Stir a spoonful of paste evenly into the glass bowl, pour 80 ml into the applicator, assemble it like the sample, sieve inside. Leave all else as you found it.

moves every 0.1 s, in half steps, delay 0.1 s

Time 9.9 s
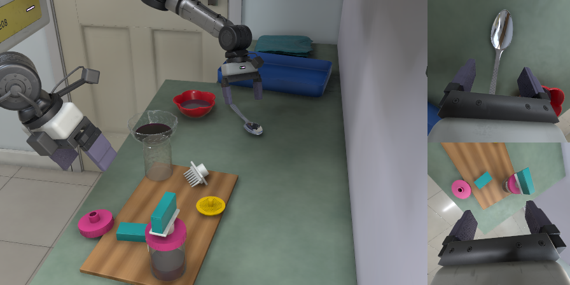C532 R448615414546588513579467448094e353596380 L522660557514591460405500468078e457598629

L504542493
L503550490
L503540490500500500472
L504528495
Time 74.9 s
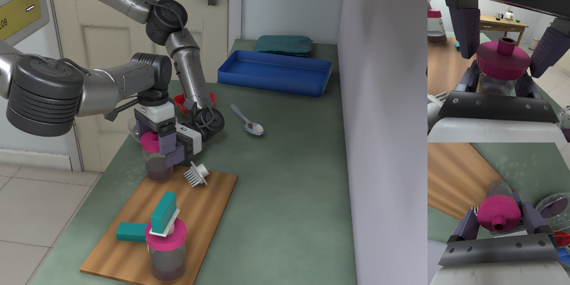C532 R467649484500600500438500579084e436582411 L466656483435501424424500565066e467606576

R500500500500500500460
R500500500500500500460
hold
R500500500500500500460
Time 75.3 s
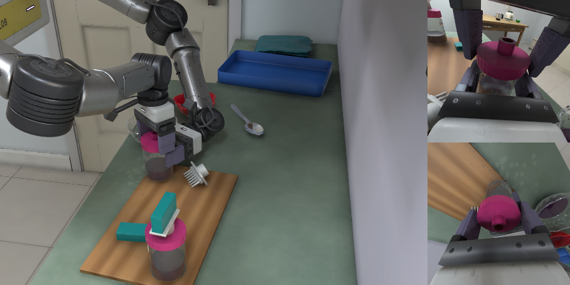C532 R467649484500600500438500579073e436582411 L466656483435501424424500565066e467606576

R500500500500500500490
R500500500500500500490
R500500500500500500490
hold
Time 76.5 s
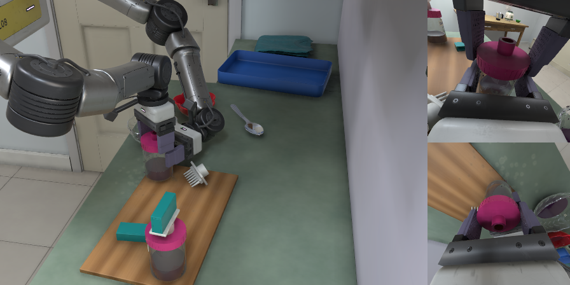C532 R467649484500600500438500579071e436582411 L466656483435501424424500565066e467606576

hold
hold
hold
hold
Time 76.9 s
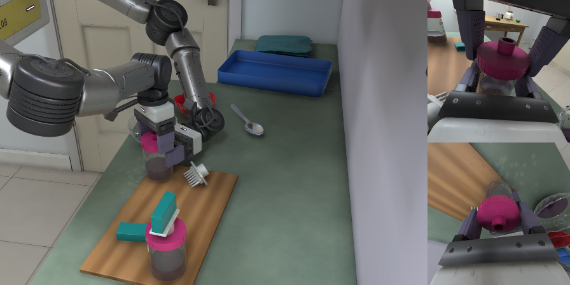C532 R467649484500600500438500579071e436582411 L466656483435500424424500565066e467606576

R500500500500508500500
R500500500500544500500e500500500
R500500500500586500500
R501500498500608500500
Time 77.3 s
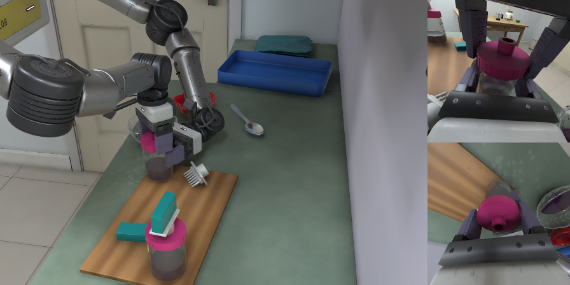C532 R467649484500600500455500589071e436582411 L466656483435500424424500565066e467606576

R501500498500612500500
R501500498500612500500
R501500496500612500500
R501500496500614500500
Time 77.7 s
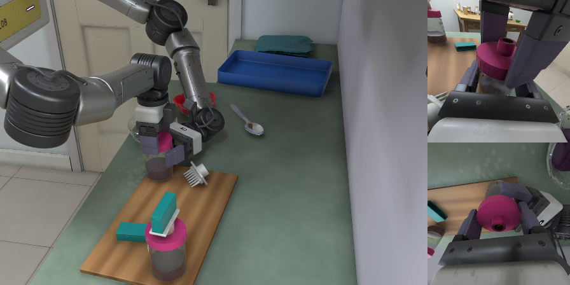C532 R467649484500600501532499595071e434587411 L466656483435501424424500565066e467606576

R499500496498614501500
R499500498498614501500
R499500498498612501500
R499500498498612499500
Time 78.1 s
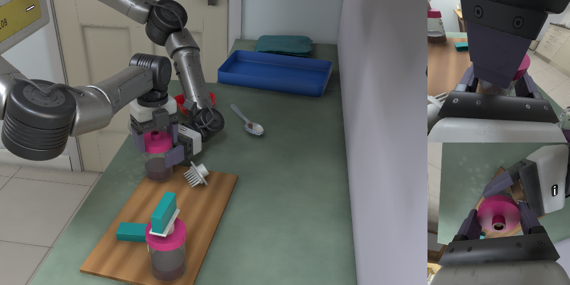C532 R467649484500600501590500543071e432592410 L466656483435500424424500565066e467606576

R499500496498612501500
R499500498499614502500 L501502502
R497500497499614502500
R496500499498614501500
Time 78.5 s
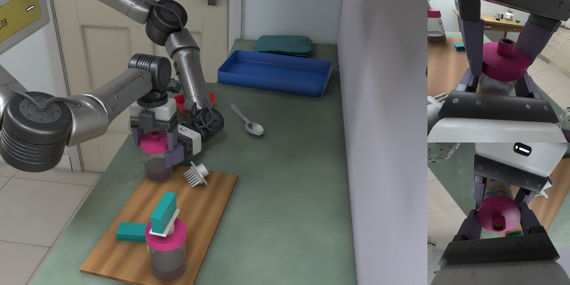C532 R467650484500600501594500465071e430598411 L465656482435500424424499565066e467606576

R496500499499608502500
R499500498499584502500
R502500499500470500500 L502500499498496499500
L499500502
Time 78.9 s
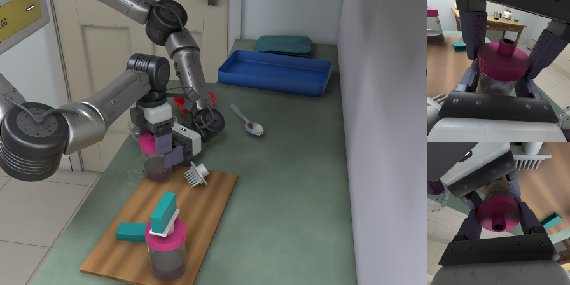C532 R466650484501600500566499425071e428602412 L465656482434501425425499566066e467606575

hold
L498498501500504500500
hold
L501498498
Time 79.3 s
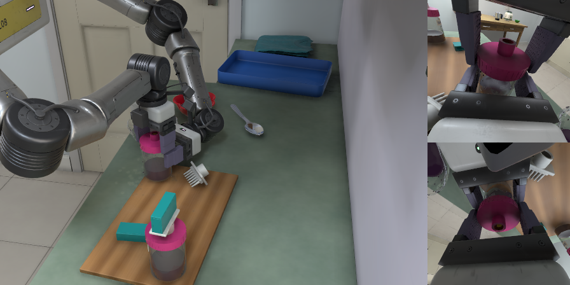C532 R466650484501600500577500436071e428601411 L465656483434500425425499566066e467606576

R500500500
hold
hold
hold
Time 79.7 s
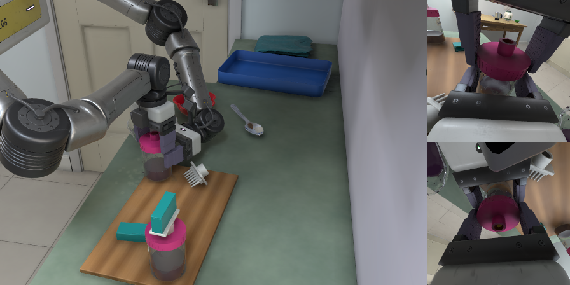C532 R466650484501600500577500436071e428601411 L465656482434500425425499566066e467606575

hold
hold
hold
hold
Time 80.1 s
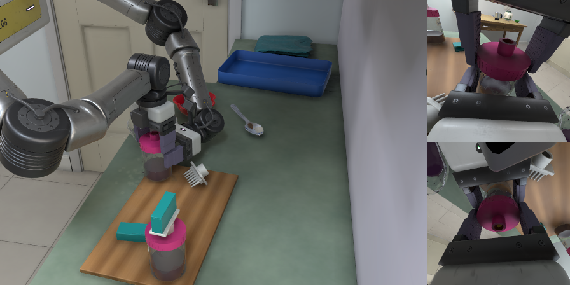C532 R466650484501600500577499436071e428601411 L465656482434500425425499566066e467606575

hold
hold
hold
hold
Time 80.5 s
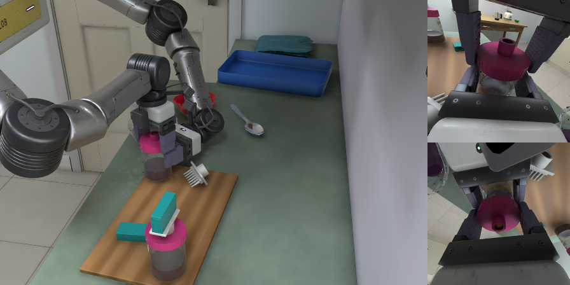C532 R466650484501600500577499436071e428601411 L465656482434500425425499566066e467606575

hold
hold
hold
hold
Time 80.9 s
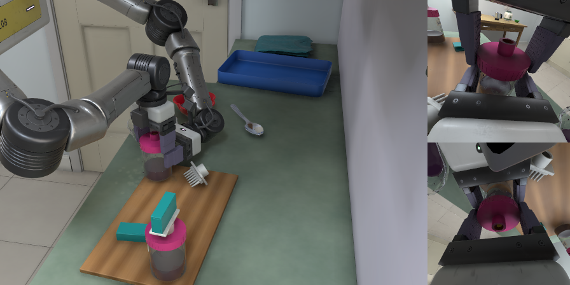C532 R466650484501600500577499436071e428601411 L465656482434500425425499566066e467606575

hold
hold
hold
hold
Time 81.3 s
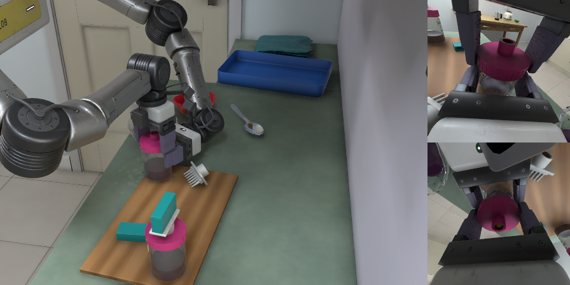C532 R466650484501600500577499436071e428601411 L465656482434500425425499566066e467606575

hold
hold
hold
hold
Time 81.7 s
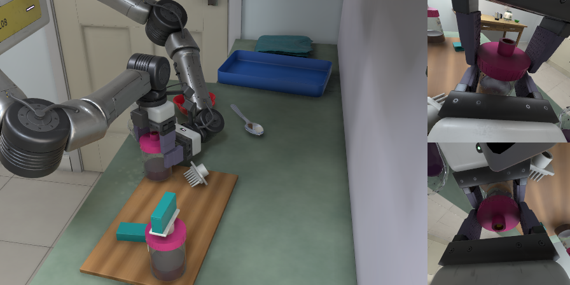C532 R466650484501600500577499436071e428601411 L465656482434500425425499566066e467606575

hold
hold
hold
hold
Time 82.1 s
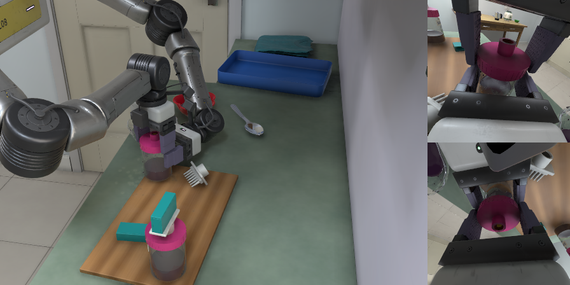C532 R466650484501600500577499436071e428601411 L465656482434500425425499566066e467606575

hold
hold
hold
hold
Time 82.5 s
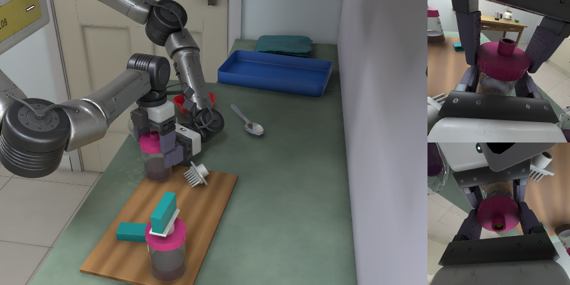C532 R466650484501600500577499436071e428601411 L465656482434500425425499566066e467606575

hold
hold
hold
hold
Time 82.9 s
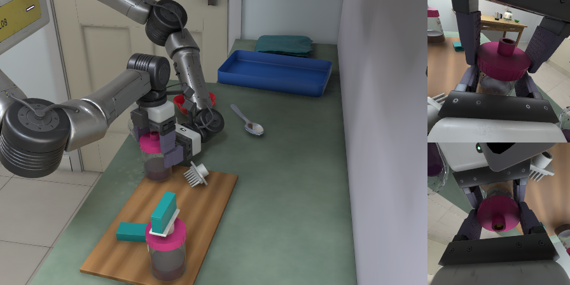C532 R466650484501600500577499436071e428601411 L465656482434500425425499566066e467606575

hold
hold
hold
hold
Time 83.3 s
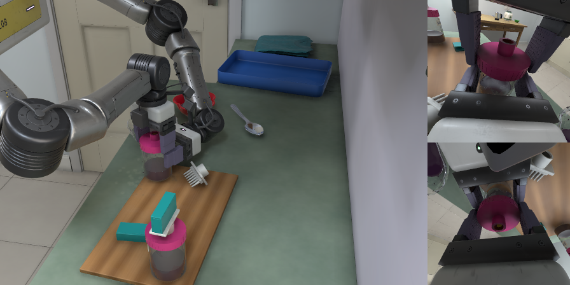C532 R466650484501600500577499436071e428601411 L465656482434500425425499566066e467606575

hold
hold
hold
R500500500500500500512
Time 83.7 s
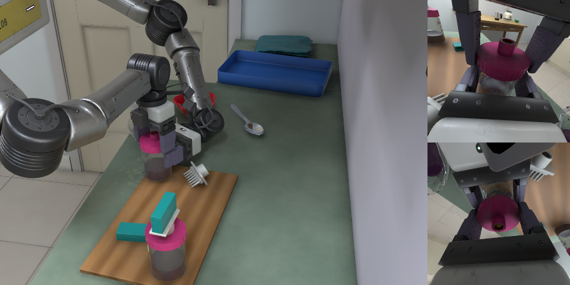C532 R466650484501600500577499436071e428601411 L465656482434500425425499566066e467606575

hold
hold
hold
hold
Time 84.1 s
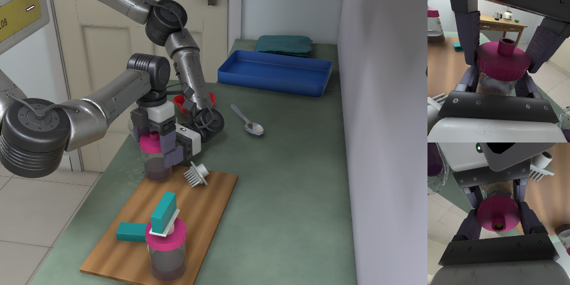C532 R466650484501600500577499436078e428601411 L465656482434500425425499566066e467606575

hold
hold
R500496500500498500500
R500490500500494500500
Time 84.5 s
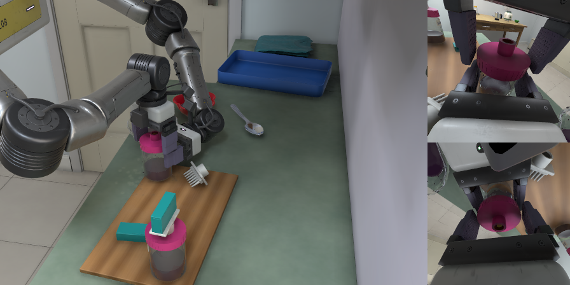C532 R466650484501600500577500436083e428601411 L465656482434500425425499566066e467606575

R501486498500466500500
R501490498500426500500
R500496500500398500500
R502500501498388499500
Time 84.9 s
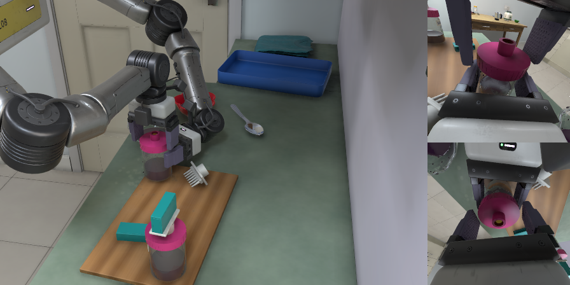C532 R466648484501600501594499467083e429598411 L465656482434500425425499566066e467606575

R502502501498388499500
R500504500500388500500
R500504500500388500500
R500506500498388499500
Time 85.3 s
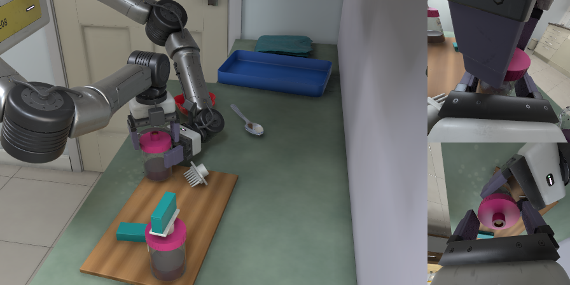C532 R466648484501600501590499544083e431593410 L465656482434500425425499566066e467606575

R500506500498388499500
R500506500500386500500
R500504500500386500500
R500502500500388500500
